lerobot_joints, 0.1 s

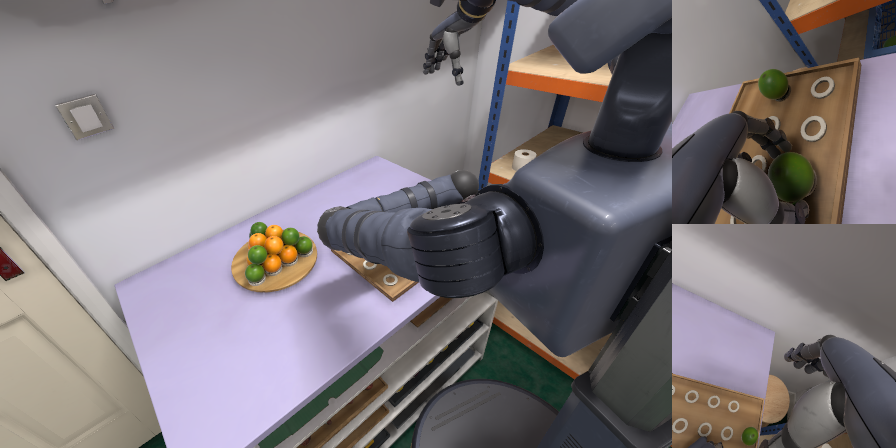R joints 118 27 -76 99 -96 101 -109, 500 -60 453, 0 0 -100, 100 0 0, 96, tips 15 -12 123, 21 106 124, 4 106 125, -13 107 122, -28 104 102. L joints 63 14 -90 110 31 -75 64, 428 -96 46, 0 0 -100, -82 57 0, 54, tips 15 -13 124, 24 -82 125, 6 -82 125, -10 -40 66, -22 -39 59. Torso joints 661. Base. Camera -197 464 706, 75 -23 -62, -38 -92 -11
{"right_j1.pos": 118.1, "right_j2.pos": 26.6, "right_j3.pos": -75.7, "right_j4.pos": 98.9, "right_j5.pos": -96.3, "right_j6.pos": 101.4, "right_j7.pos": -109.4, "right_grip.pos": 100, "right_thumb_x.pos": 14.9, "right_thumb_y.pos": -12.0, "right_thumb_z.pos": 123.1, "right_index_x.pos": 21.1, "right_index_y.pos": 105.7, "right_index_z.pos": 124.2, "right_middle_x.pos": 3.9, "right_middle_y.pos": 106.3, "right_middle_z.pos": 125.3, "right_ring_x.pos": -12.6, "right_ring_y.pos": 106.7, "right_ring_z.pos": 121.6, "right_little_x.pos": -28.2, "right_little_y.pos": 104.4, "right_little_z.pos": 102.2, "left_j1.pos": 63.3, "left_j2.pos": 14.0, "left_j3.pos": -89.7, "left_j4.pos": 109.7, "left_j5.pos": 30.9, "left_j6.pos": -75.1, "left_j7.pos": 63.6, "left_grip.pos": 56, "left_thumb_x.pos": 15.1, "left_thumb_y.pos": -12.8, "left_thumb_z.pos": 124.4, "left_index_x.pos": 23.9, "left_index_y.pos": -81.6, "left_index_z.pos": 125.3, "left_middle_x.pos": 6.3, "left_middle_y.pos": -82.0, "left_middle_z.pos": 125.3, "left_ring_x.pos": -10.3, "left_ring_y.pos": -40.0, "left_ring_z.pos": 65.7, "left_little_x.pos": -21.6, "left_little_y.pos": -39.1, "left_little_z.pos": 59.3, "t1.pos": 660.9, "forward.pos": 0.0, "left.pos": 0.0, "turn_left.pos": 0.0}

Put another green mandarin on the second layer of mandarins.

{"right_j1.pos": 118.1, "right_j2.pos": 26.6, "right_j3.pos": -75.7, "right_j4.pos": 98.9, "right_j5.pos": -96.4, "right_j6.pos": 101.4, "right_j7.pos": -109.4, "right_grip.pos": 100, "right_thumb_x.pos": 14.9, "right_thumb_y.pos": -12.0, "right_thumb_z.pos": 123.1, "right_index_x.pos": 21.1, "right_index_y.pos": 105.6, "right_index_z.pos": 124.3, "right_middle_x.pos": 3.9, "right_middle_y.pos": 106.3, "right_middle_z.pos": 125.3, "right_ring_x.pos": -12.6, "right_ring_y.pos": 106.7, "right_ring_z.pos": 121.6, "right_little_x.pos": -28.2, "right_little_y.pos": 104.3, "right_little_z.pos": 102.2, "left_j1.pos": 62.8, "left_j2.pos": 14.0, "left_j3.pos": -90.0, "left_j4.pos": 109.3, "left_j5.pos": 30.3, "left_j6.pos": -74.6, "left_j7.pos": 63.6, "left_grip.pos": 31, "left_thumb_x.pos": 15.0, "left_thumb_y.pos": -22.5, "left_thumb_z.pos": 124.3, "left_index_x.pos": 23.9, "left_index_y.pos": -71.3, "left_index_z.pos": 125.3, "left_middle_x.pos": 6.3, "left_middle_y.pos": -71.4, "left_middle_z.pos": 125.4, "left_ring_x.pos": -9.9, "left_ring_y.pos": -40.1, "left_ring_z.pos": 66.8, "left_little_x.pos": -21.4, "left_little_y.pos": -39.7, "left_little_z.pos": 59.7, "t1.pos": 660.9, "forward.pos": 0.0, "left.pos": 0.0, "turn_left.pos": 0.0}
